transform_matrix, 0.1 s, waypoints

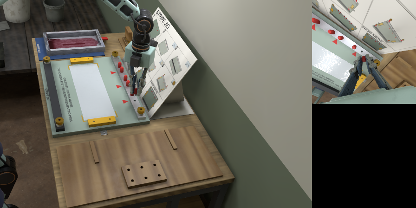R 616 22 102, -1 -1 -100, 78 -63 0, 14. Base. Camera 241 -1023 943, 32 71 -63, 94 -32 12
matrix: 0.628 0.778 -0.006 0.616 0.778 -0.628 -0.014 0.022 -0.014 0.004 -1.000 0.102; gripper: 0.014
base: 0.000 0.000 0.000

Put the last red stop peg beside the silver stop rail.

matrix: 0.627 0.779 -0.004 0.617 0.779 -0.627 0.001 0.031 -0.002 -0.004 -1.000 0.082; gripper: 0.000
